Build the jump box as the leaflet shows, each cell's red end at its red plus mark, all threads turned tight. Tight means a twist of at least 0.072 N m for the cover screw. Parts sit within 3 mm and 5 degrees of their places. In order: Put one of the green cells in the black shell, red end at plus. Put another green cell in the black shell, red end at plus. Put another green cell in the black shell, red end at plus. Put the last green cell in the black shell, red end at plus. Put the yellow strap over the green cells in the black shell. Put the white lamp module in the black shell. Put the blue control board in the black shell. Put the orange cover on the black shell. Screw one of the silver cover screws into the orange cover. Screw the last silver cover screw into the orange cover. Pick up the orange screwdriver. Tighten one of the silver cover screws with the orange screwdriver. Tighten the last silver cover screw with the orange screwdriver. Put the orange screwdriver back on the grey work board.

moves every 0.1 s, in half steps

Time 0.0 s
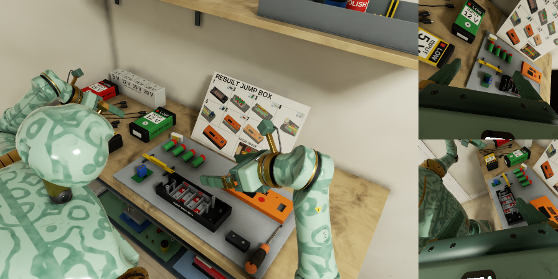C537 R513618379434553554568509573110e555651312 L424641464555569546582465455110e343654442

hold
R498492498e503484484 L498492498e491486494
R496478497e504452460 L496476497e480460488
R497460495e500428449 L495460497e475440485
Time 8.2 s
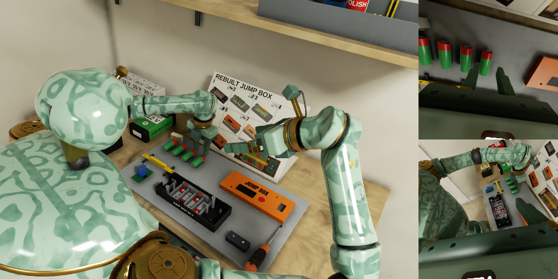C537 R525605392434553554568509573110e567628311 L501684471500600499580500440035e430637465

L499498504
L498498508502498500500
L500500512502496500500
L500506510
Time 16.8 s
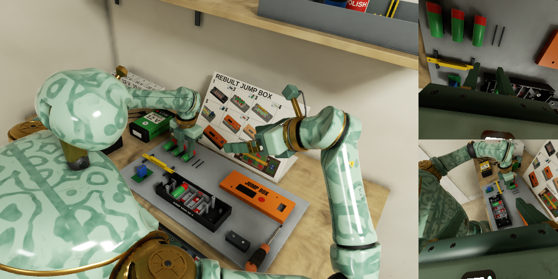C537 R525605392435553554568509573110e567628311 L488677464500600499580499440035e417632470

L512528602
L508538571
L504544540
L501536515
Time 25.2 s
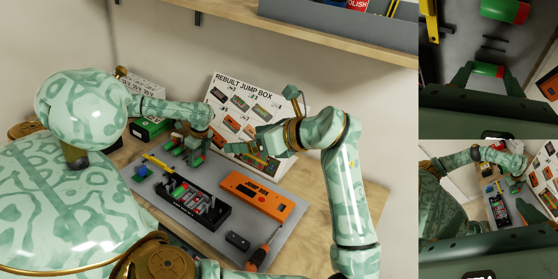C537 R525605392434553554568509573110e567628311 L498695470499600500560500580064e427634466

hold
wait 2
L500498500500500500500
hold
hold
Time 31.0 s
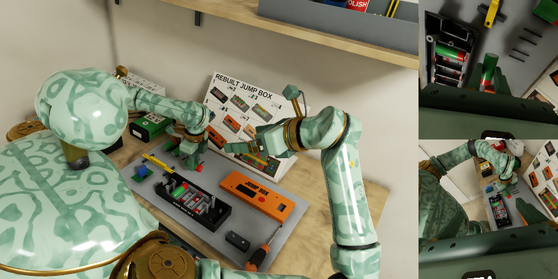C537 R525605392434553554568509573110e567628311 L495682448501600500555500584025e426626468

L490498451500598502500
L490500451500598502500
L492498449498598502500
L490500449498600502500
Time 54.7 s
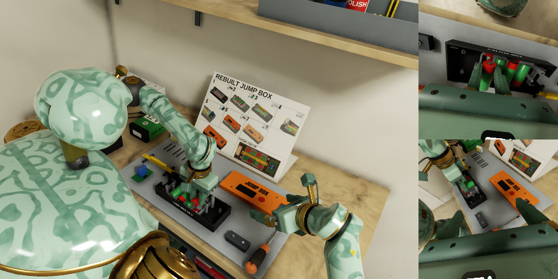C537 R549652384460557571587501549110e556637275 L501685412500600500419500559025e447615457

L500500498500500498500
L501506496
L501510496498500498500
L500516498
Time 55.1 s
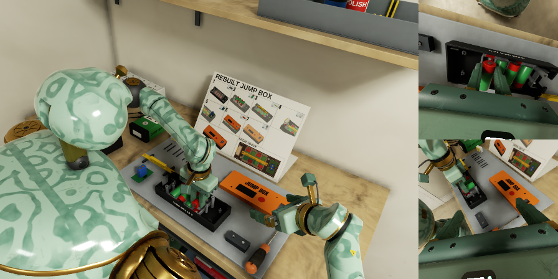C537 R549652384460557571587501549110e556637275 L501686411501600499419501559025e447616457

L498522500
L498520500
L500514500
hold
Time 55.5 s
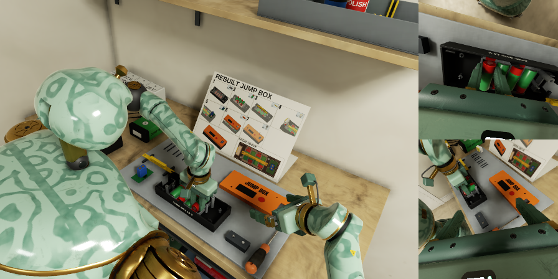C537 R549652384460557571587501549110e556637275 L501691412501600500419501559025e447619457

L498502500
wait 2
L498500500500500500510
L498500500500500500506
hold
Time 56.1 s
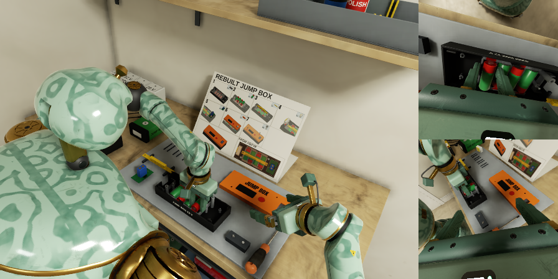C537 R549652384460557571587501549110e556637275 L501691411501600500419501559031e447619457

hold
L500500500
L500496500
L500492500
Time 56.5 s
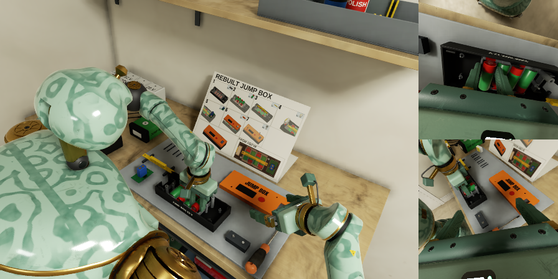C537 R549652384460557571587501549110e556637275 L501690412501600500419501559031e447619457

L500482500
L500476502
L506480509
L511488515500500500481
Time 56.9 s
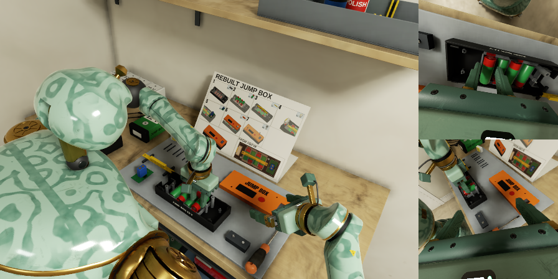C537 R549652384460557571587501549110e556637275 L502686413501600499419501559026e446617457

L511494515
L508498510
L503502505
L500506500
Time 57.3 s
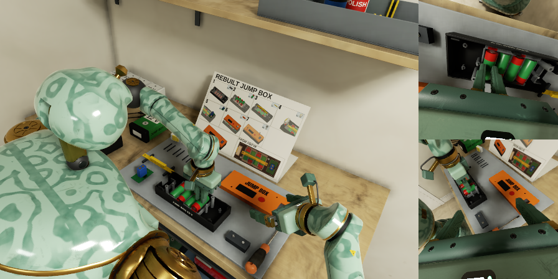C537 R549652384460557571587501549110e556637275 L504686415501600499419501559012e446617457

L500512500
L498518498
L498520498
L498522498
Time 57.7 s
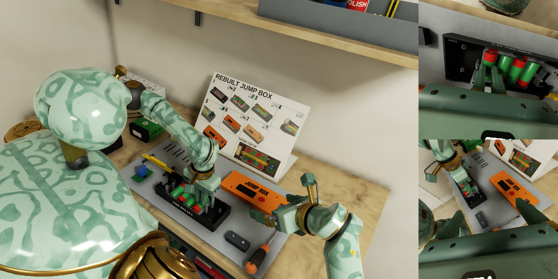C537 R549652384460557571587501549110e556637275 L504689415501600500419501559012e447619457

L500520500
L498518500
L500518500
hold
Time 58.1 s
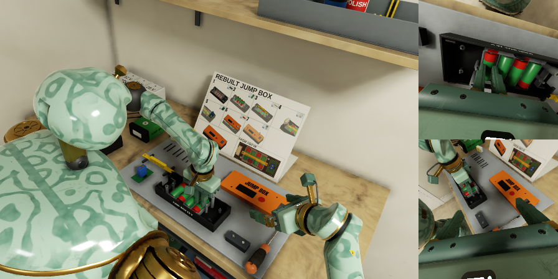C537 R548652384460557571587501549110e556637275 L504691415501600500419501559013e447620457

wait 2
L500508498
L500500498
L500478500
L498454502498496500500e491476506
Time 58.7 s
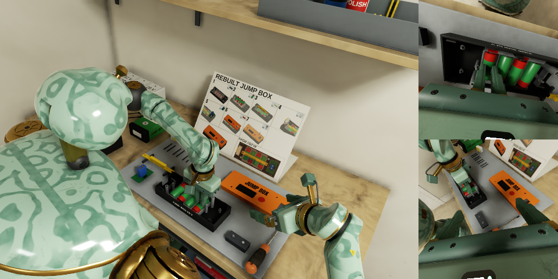C537 R549652384460557571587501549110e556637275 L504689415501600500419501559012e447618457

L487442514495486495500
L474446527488474487500
L457462548480456480500
L444478562470442476520
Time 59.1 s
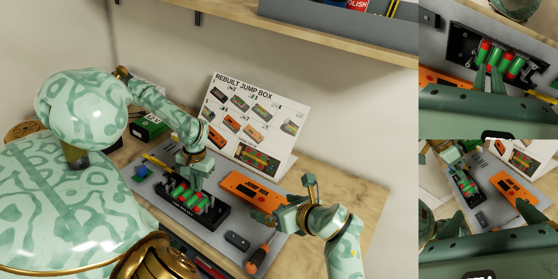C537 R549652384460557571587501549110e556637275 L498678421511599492410514541012e432614465

L439490569462436478500
L437494571457434479500
L436496573455436483500
L436496573450438486500
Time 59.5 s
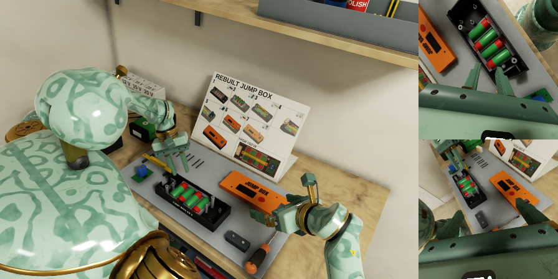C537 R549652384460557571587501549110e556637275 L485676438536590474407533486032e396622472

L438494573445440489500
L438496575442444492500
L438502575440450496500
L441512572439454498500
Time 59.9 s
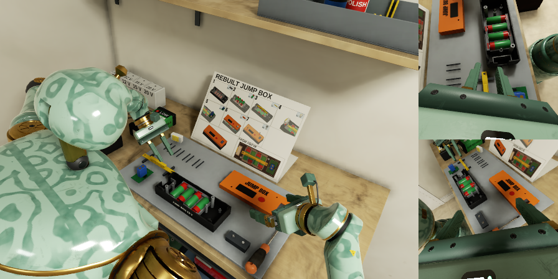C537 R549652384460557571587501549110e556637275 L470675454557571458426521436032e369626465

L452528557449464498500
L465542540462476498500
L481544521480488500500
L495538505494496501500
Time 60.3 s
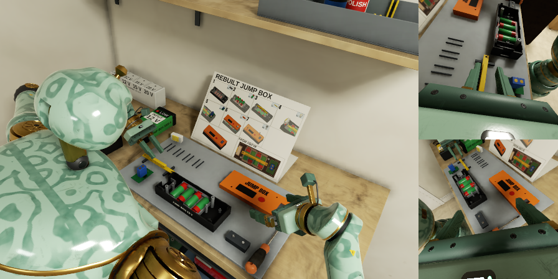C537 R549652384460558571587501549110e556637275 L462684464567557452441501419032e363629462

L500524498
L500510498500500500500
hold
hold
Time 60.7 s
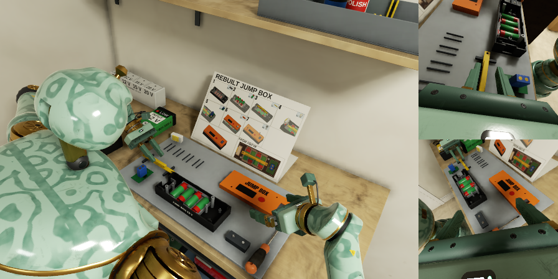C537 R549652384460558571587501549110e556637275 L462687464567557452441500419032e364631462

hold
L502500502
L501500504502500502500
L503502505
L503506505500500502500
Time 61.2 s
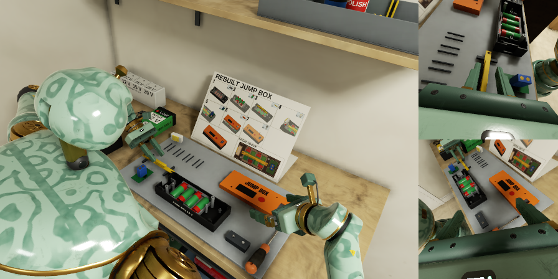C537 R549652384460557571587501549110e556637275 L462687465566558452441500419032e365631463

L502510502500500502500
L500514500
L498516500
L498514500
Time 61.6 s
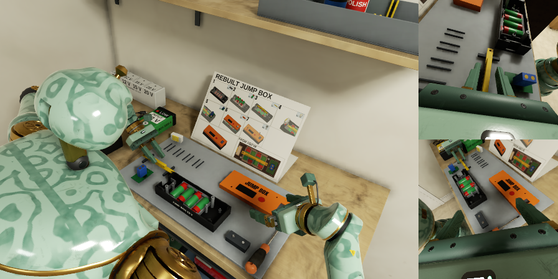C537 R549652384460557571587501549110e556637275 L462690466566558452441499419032e366632463

L500508498
hold
hold
L498498500500500500475
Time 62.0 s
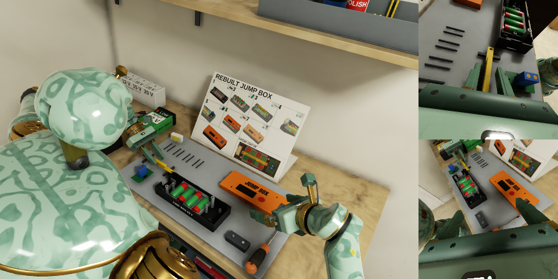C537 R549652384460557571587501549110e556637275 L463692465566558452441500419032e366632463

hold
hold
L500500500
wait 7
L500496500
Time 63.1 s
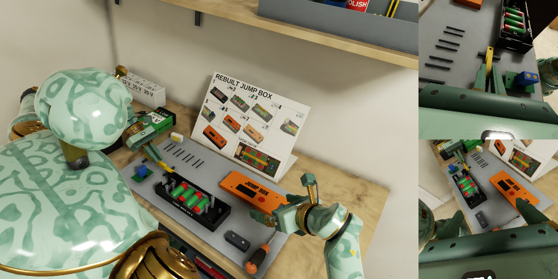C537 R549652384460557571587501549110e556637275 L462691466566558452441499419011e366632463

L500488500
L500470498
L501456494
L512450480
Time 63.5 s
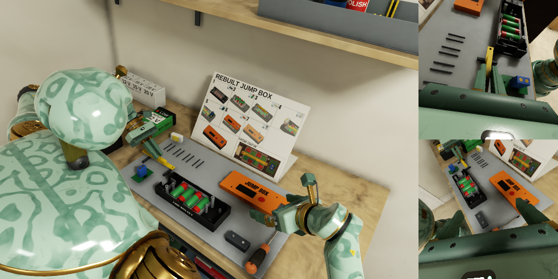C537 R549652384460557571587501549110e556637275 L463684465566558452441500419011e365630463

L528450461
L548464434
L563480411500502500500e533498517
L571492400e551500523
